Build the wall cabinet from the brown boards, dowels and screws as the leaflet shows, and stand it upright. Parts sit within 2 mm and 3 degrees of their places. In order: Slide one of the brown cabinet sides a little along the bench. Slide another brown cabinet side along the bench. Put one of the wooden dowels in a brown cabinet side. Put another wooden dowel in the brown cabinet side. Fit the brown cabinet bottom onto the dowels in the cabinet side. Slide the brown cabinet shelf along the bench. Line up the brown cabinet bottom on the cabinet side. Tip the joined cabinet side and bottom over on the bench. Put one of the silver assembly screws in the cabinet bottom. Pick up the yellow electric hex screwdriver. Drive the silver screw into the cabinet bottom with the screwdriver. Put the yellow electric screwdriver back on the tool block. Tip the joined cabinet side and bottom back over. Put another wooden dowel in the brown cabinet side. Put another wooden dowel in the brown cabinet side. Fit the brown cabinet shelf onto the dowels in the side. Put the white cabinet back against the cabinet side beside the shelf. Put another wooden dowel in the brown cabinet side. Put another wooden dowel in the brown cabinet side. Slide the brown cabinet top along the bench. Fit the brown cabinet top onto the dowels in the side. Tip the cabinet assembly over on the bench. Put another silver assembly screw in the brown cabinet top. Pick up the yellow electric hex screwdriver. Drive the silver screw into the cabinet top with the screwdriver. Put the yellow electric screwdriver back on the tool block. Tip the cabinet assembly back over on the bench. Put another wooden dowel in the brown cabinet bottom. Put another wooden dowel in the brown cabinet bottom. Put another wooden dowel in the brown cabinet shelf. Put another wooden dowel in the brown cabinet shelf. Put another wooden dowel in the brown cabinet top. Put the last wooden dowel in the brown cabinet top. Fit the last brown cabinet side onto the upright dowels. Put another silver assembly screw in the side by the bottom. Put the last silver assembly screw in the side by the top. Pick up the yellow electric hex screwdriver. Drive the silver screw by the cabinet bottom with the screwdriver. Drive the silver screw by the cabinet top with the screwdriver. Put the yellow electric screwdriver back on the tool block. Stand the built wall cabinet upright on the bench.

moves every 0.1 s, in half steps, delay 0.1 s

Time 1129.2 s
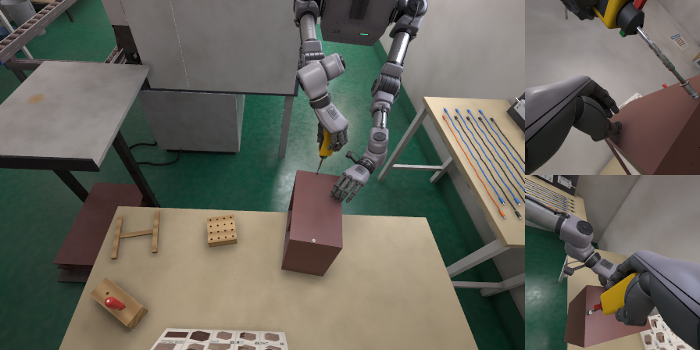C553 R564655410501600500579499438029t488521619i522559622m505572625r486580622l468566609e556637495 L572692379448566446546575548014t515467624i522438625m505438625r488437622l468436610e634657490

Rr502491499
Rr502491499 Lt495530502
Rr502491499
Rr502491499
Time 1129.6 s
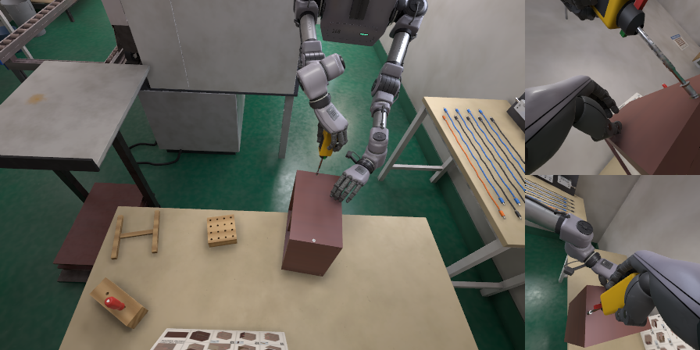C553 R563655410501600500579499438029t488521619i522559622m505572625r486580622l468566609e556638495 L572692379448566446546575548014t515467624i522438625m505438625r488437622l468436610e634657490

Rr502491499
Rr502491499
Rr502491499
Rr502491499
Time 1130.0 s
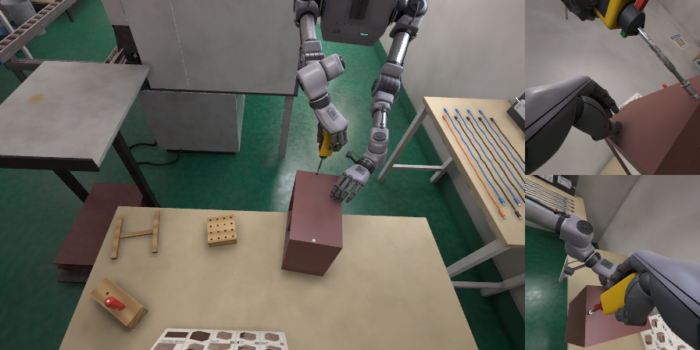C553 R563655410501600500579499438029t488521619i522559622m505572625r486580622l468566609e556638495 L572692379448566446546575548014t515467624i522438625m505438625r488437622l468436610e634657490

Rr502491499
Rr502491499
Rr502491499
Rr502491499 Lt495530501
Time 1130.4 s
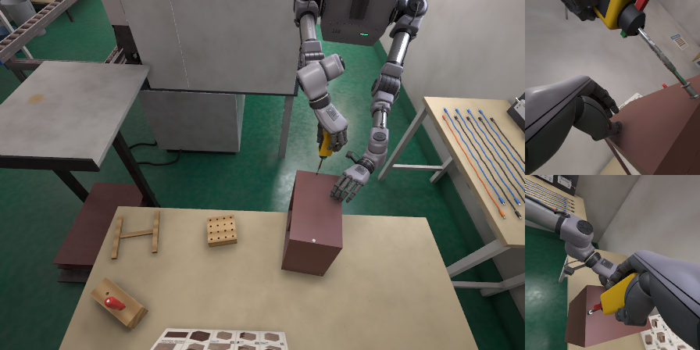C553 R563655410501600500579499438029t488521619i522559622m505572625r486581622l468566609e556638495 L572692379448566446546575548014t515467624i522438625m505438625r488437622l468436610e634657490

Rr502491499
Rr502491499
Rr502491499
Rr502491499
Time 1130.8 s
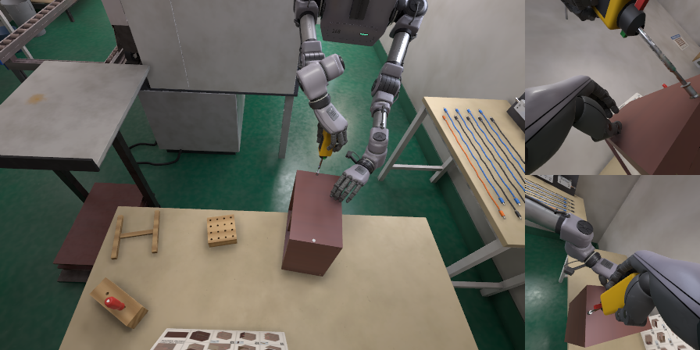C553 R563655410501600500579499438029t488521619i522559622m505572625r486581622l468566609e556638495 L572692379448566446546575548014t515467623i522438625m505438625r488437622l468436610e634657490

Rr502491499
Rr502491499
Rr502491499
Rr502491499
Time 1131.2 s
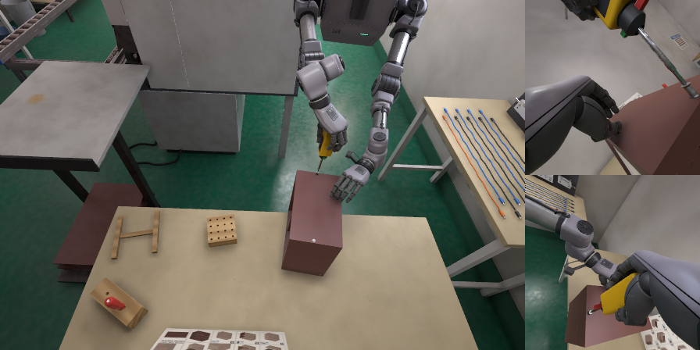C553 R563655410501600500579499438029t488521619i522559622m505572625r486581622l468566609e556638495 L572692379448566446546575548014t515467623i522438625m505438625r488437622l468436610e634657489

Rr502491499
Rr502491499
Rr502491499
Rr502491499
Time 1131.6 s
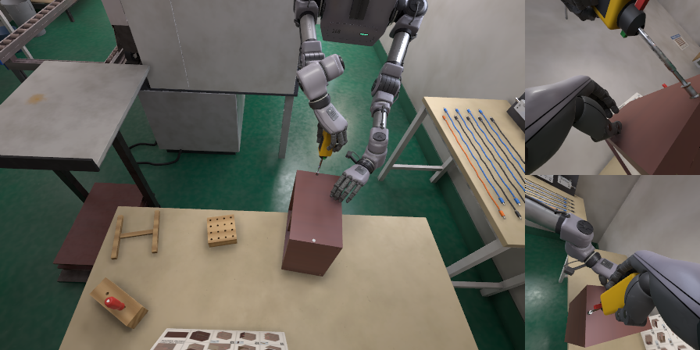C553 R563655410501600500579499438029t488521619i522559622m505572625r486581622l468566609e556638495 L572692379448566446546575548014t515467623i522438625m505438625r488437622l468436610e634657489

Rr502491499
Rr502491499 Lt495531502
Rr502491499
R500506503r502491499
R500512506r502491499
R500516506r502491499
